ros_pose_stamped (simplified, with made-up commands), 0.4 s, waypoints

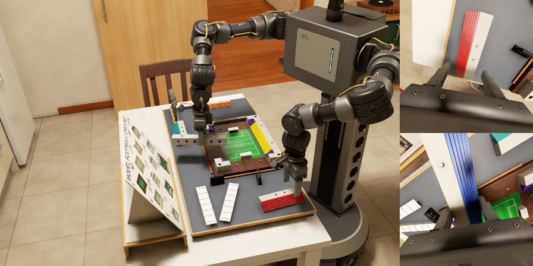R 590 -159 147, 0 0 -100, -65 -76 0, 56. L 481 245 110, 0 0 -100, -31 -95 0, 72. Base. Camera 1322 992 1090, -44 -70 -56, -82 56 -6
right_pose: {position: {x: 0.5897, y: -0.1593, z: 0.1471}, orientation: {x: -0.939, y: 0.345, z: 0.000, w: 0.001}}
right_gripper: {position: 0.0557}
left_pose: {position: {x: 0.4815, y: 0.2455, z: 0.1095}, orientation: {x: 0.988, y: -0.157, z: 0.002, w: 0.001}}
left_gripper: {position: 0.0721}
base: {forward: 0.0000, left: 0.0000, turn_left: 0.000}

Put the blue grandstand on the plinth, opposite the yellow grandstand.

right_pose: {position: {x: 0.5591, y: -0.1606, z: 0.1380}, orientation: {x: -0.797, y: 0.604, z: -0.001, w: 0.001}}
right_gripper: {position: 0.0457}
left_pose: {position: {x: 0.4811, y: 0.2455, z: 0.1090}, orientation: {x: 0.987, y: -0.161, z: 0.001, w: 0.002}}
base: {forward: 0.0000, left: 0.0000, turn_left: 0.001}
